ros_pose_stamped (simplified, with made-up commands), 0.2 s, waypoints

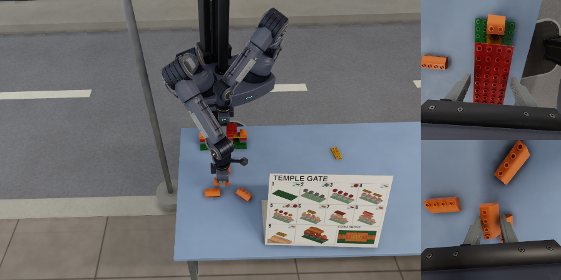R 559 -240 53, 0 0 -100, 95 -32 0, 31. L 325 -141 109, 0 0 -100, -95 31 0, 74. Base. Camera 1223 -511 1185, -61 21 -77, 35 94 -2
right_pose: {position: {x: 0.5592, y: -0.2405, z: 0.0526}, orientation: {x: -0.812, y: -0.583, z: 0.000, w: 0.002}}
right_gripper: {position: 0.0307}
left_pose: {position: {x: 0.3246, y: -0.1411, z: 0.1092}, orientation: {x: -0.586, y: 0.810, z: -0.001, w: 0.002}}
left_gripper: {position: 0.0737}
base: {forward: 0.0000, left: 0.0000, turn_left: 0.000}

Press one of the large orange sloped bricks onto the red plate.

right_pose: {position: {x: 0.5454, y: -0.2317, z: 0.0607}, orientation: {x: -0.812, y: -0.583, z: 0.000, w: 0.002}}
right_gripper: {position: 0.0000}
left_pose: {position: {x: 0.3392, y: -0.1142, z: 0.1295}, orientation: {x: -0.632, y: 0.775, z: 0.000, w: 0.002}}
